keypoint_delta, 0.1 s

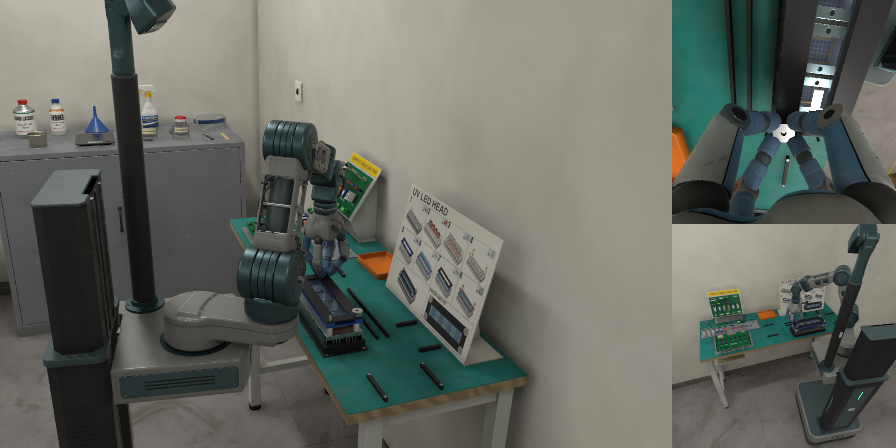R -13 693 1492, 0 100 0, -95 0 31, 17, tips 0 -18 157, 18 0 157, 0 18 157, -19 0 157. Base. Camera 792, 1 36 93, 100 -3 0

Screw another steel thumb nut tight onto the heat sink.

R501500500480499495520499504t500520489i472500483m500470481r529500482 B500500500
